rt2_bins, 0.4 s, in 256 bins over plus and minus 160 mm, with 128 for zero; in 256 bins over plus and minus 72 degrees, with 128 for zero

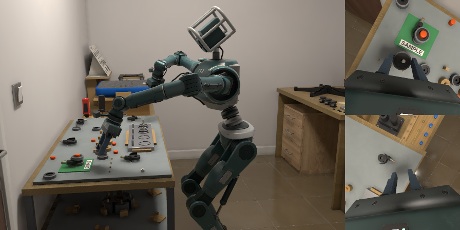R 365 -317 173, 26 -32 -91, -76 -64 0, 30. L 614 432 94, 45 12 -89, 26 -97 0, 48. Base. Camera 448 1873 585, -9 -97 -24, -99 10 -2

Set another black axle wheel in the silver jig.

0 128 128 128 128 128 128 187 102 63 135 127 131 128 167 128 128 128
